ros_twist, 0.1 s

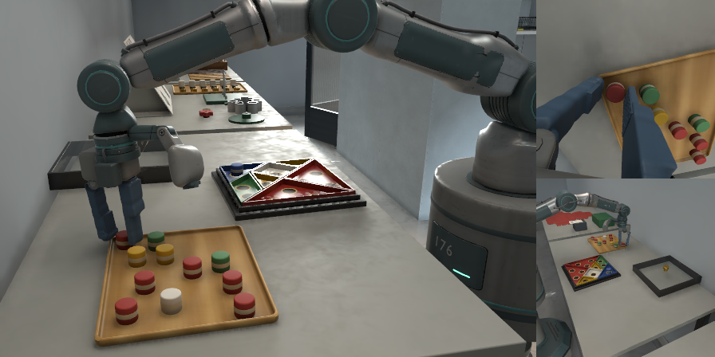R 752 -129 28, -6 5 -100, -76 64 8, 35. Base. Camera 854 653 394, -38 -86 -33, -91 41 0

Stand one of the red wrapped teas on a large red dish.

twist: {linear: {x: -0.004, y: 0.000, z: 0.003}, angular: {x: 0.00, y: 0.00, z: 0.00}}
gripper: {position: 0.021}
cmd_vel: {linear: {x: 0.000, y: 0.000}, angular: {z: 0.00}}
